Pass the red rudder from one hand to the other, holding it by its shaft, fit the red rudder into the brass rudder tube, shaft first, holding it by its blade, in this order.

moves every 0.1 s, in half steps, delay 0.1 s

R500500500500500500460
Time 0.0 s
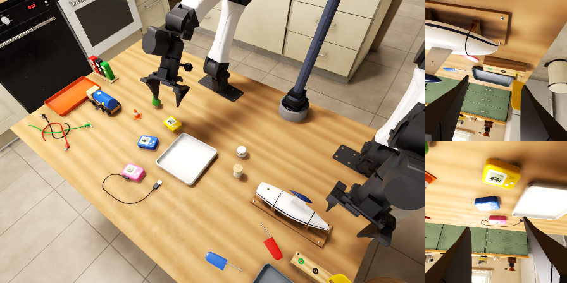C554 R449650404466580450592516464075 L561651299455584470564508423075

R511498487500496500460
R526492465499490498460
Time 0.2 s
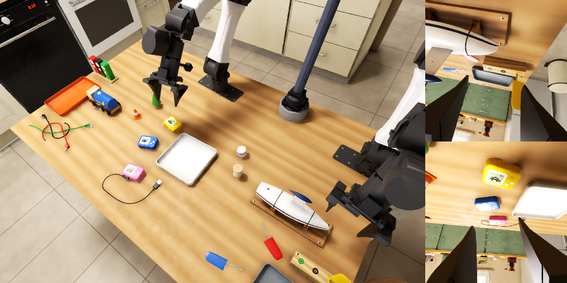C554 R449650404466580450592516464050 L561651299455584471564508423075

R549488436500482496500
R569482406500476496500
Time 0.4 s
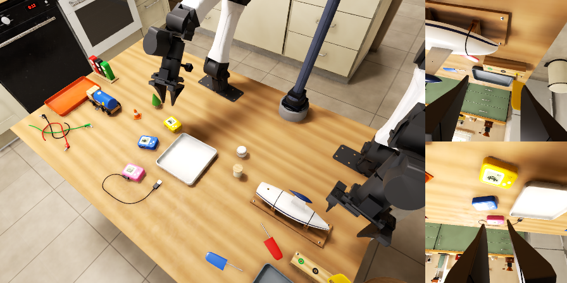C554 R450650403467580449592516465031 L561651299455584471564508423075

R579474384499474494500
R583470375499474494500
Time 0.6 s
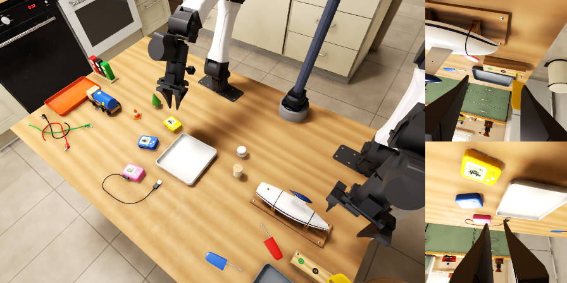C554 R457650395475581447596514476022 L561651299455584471564508423075

R584472372497474495500
R584476372499476494500
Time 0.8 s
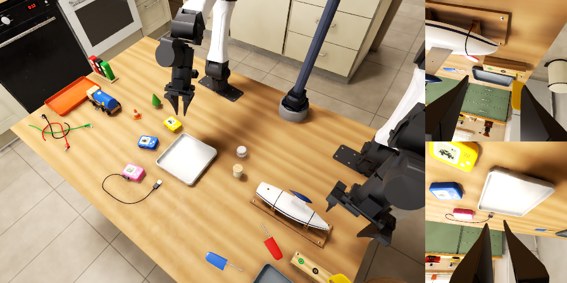C554 R465648386482581445598512486022 L561651299455584471564508423075

R587478370499474494500
R589480365497474495500
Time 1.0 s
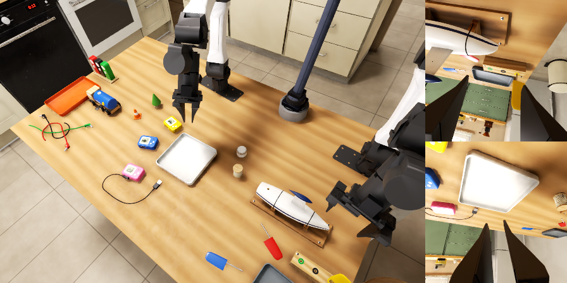C554 R471647377488582444599511494022 L561651299455584471564508423075

R591484364497474495500
R591490364497472495500
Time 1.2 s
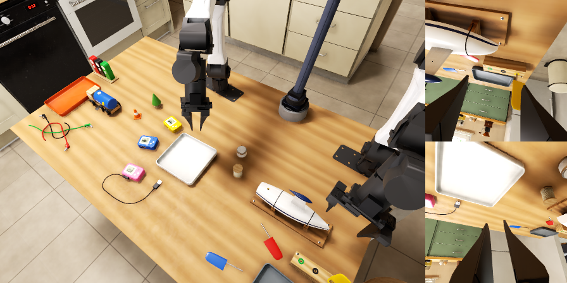C554 R478646367494582444600509503022 L561651299455584471564508423075

R590496362497472495500
R590502362499470494500
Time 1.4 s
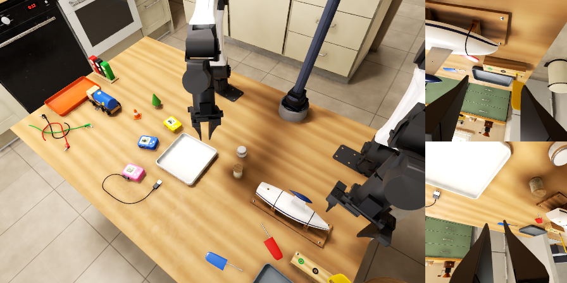C554 R484646360498583444599508509022 L561651299455584471564508423075

R593506364500468491500
R600512368501466490500
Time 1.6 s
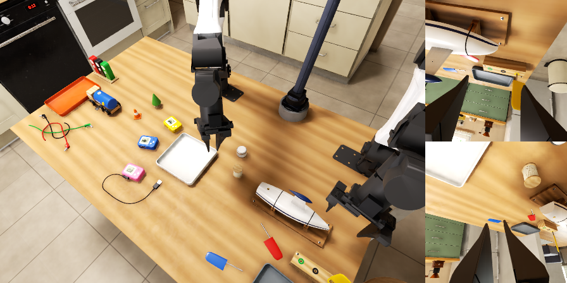C554 R491646348503582443598508517022 L561651299455584471564508423075

R604522375504464491500
R605534385507460492500
